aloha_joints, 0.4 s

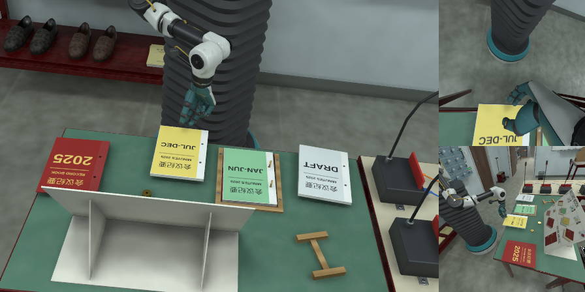R joints -2 47 94 47 -94 -96, 318 -526 59, 5 -59 -81, -16 79 -59, 33, tips 15 23 125, 24 71 125, 6 71 125, -10 40 66, -21 39 59. Torso joints 430. Base. Camera 1090 -1396 991, -44 61 -66, 74 66 11
[-0.036, 0.815, 1.641, 0.826, -1.632, -1.677, 0.35, 0.015, 0.023, 0.125, 0.024, 0.071, 0.125, 0.006, 0.071, 0.125, -0.010, 0.040, 0.066, -0.021, 0.039, 0.059, 0.430, 0.000, 0.000, 0.000]

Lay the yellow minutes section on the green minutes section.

[-0.035, 0.795, 1.624, 0.805, -1.623, -1.690, 0.34, 0.015, 0.023, 0.125, 0.024, 0.071, 0.125, 0.006, 0.071, 0.125, -0.010, 0.040, 0.066, -0.021, 0.039, 0.059, 0.430, 0.000, 0.000, 0.000]
